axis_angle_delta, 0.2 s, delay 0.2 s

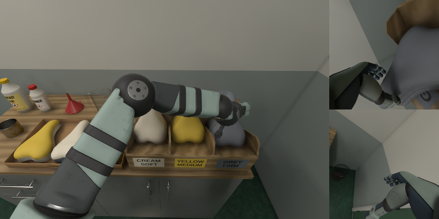R 446 -413 1340, 1 -1 -100, 91 -42 1, 81, tips 13 -10 103, 18 89 104, 3 90 105, -11 90 102. L 676 -46 1139, 80 33 -50, -37 93 2, 64, tips 12 -1 105, 18 -77 105, 3 -77 105, -10 -78 102. Base. Head 23 41. Camera 132 31 1547, 69 29 -66, 39 -92 0

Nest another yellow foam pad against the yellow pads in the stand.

right position: 0.0 0.0 0.0
left position: 0.0 0.2 0.0; gripper: 6.4; thumb: 0.0 0.0 0.0; index: 0.0 0.0 0.0; middle: 0.0 0.1 0.0; ring: 0.0 0.1 0.0
base: 0.0 0.0 0.0
